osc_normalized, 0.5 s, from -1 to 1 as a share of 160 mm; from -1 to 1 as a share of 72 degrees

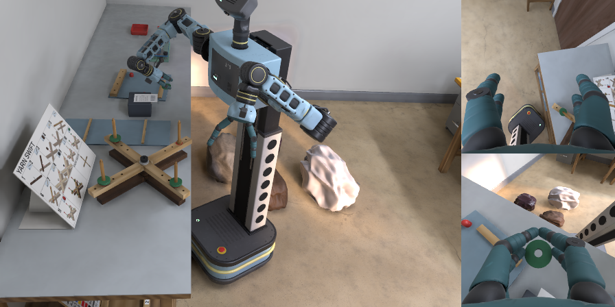R 132 -466 124, -76 -6 -65, -7 100 -1, 0, tips 19 -6 130, 19 7 130, -19 30 131, -19 -29 131. L 402 470 436, 42 24 -88, 73 -67 16, 112, tips 19 66 131, 19 -66 131, -19 -66 131, -19 66 131. Base. Camera 1019 1271 1196, -48 -63 -61, -83 56 7

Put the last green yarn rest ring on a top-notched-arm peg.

[-0.080, 0.599, 0.102, 0.004, -0.005, -0.276, 0.99, 0.000, 0.000, 0.000, 0.000, 0.000, 0.000, 0.000, 0.000, 0.000, 0.000, 0.000, 0.000, -0.002, 0.001, 0.000, 0.000, 0.000, 0.000, -1.00, 0.000, 0.000, 0.000, 0.000, 0.000, 0.000, 0.000, 0.000, 0.000, 0.000, 0.000, 0.000, 0.000, 0.000, 0.000]
